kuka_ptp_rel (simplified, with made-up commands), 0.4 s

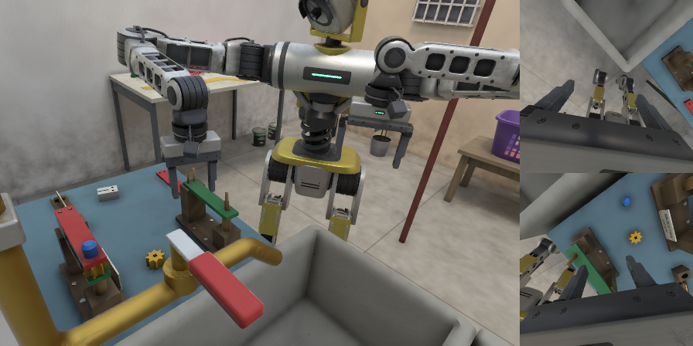R joints 102 54 -105 110 -85 82 15, 417 -227 193, 0 1 -100, 65 -76 -1, 69. L joints 109 42 -89 131 -71 91 -91, 294 121 278, 0 0 -100, 0 -100 0, 110. Torso joints 426. Base. Camera 942 42 568, -85 -20 -49, -26 96 6

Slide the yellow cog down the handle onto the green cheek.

R: PTP_REL {A1 -7.36, A2 -0.56, A3 -6.02, A4 -13.81, A5 -3.48, A6 -10.29, A7 3.54}
R: GRIP(72.9)
L: PTP_REL {A1 0.38, A2 -0.13, A3 0.36, A4 -0.26, A5 0.60, A6 0.32, A7 -0.02}
SET_torso({t1 -3.2})
